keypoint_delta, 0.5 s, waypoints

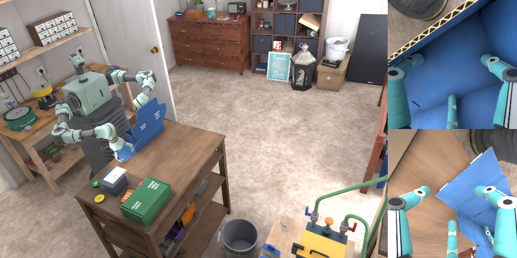R -606 1174 1380, 13 97 21, 26 -23 94, 92, tips 0 -54 147, 47 27 146, -47 27 147. L -488 1197 1630, 0 100 -1, 57 1 82, 115, tips 0 65 146, 57 -33 146, -57 -33 147. Base. Camera 2053, -8 60 80, 99 13 0

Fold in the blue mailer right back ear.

R514501540509499486494505500t500500500i500499500m500501500 L500509501504500505499502497t500501500i499499502m501500500
